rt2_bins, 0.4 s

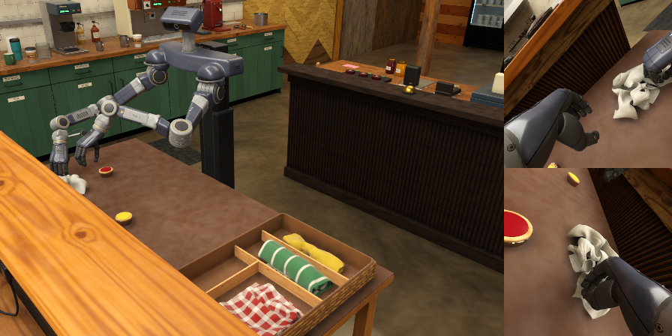R 652 -158 16, 3 -3 -100, 53 85 -1, 0, tips 15 42 123, 21 56 125, 4 56 125, -13 50 122, -28 52 109. L 628 67 157, 3 3 -100, -99 15 -3, 37, tips 15 -21 125, 21 -73 126, 4 -73 126, -13 -74 122, -27 -75 110. Base. Camera 1336 1753 964, -63 -64 -44, -71 70 0

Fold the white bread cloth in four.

0 129 129 144 128 128 128 255 128 128 128 128 128 128 128 127 128 128 127 128 128 127 128 128 128 128 128 128 128 155 128 128 128 128 128 128 128 128 128 128 128 128 128 128 128 128 128 128
